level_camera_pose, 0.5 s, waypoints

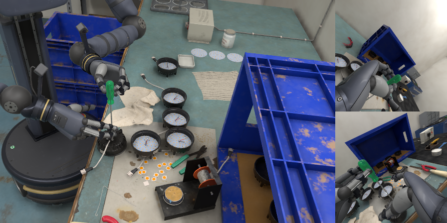R -131 606 623, 68 47 55, 63 -1 -78, 96, tips 15 -12 123, 24 106 124, 6 106 125, -10 40 66, -21 39 60. L -107 512 639, 6 1 -100, -100 3 -6, 13, tips 16 -34 123, 23 -63 125, 6 -62 124, -10 -43 55, -22 -42 51. Camera 743, 6 67 74, 100 -9 0
R467651406568547555563499422096t500500500i500500500m500500500r500500500l500500500 L473628410506501400400503494013t500500500i500500500m500500500r500500500l500500500

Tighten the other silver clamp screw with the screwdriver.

R469661408556567548565500424096l500500499 L473629410506501400400503494000t503472487i498513495m500514494l501501501
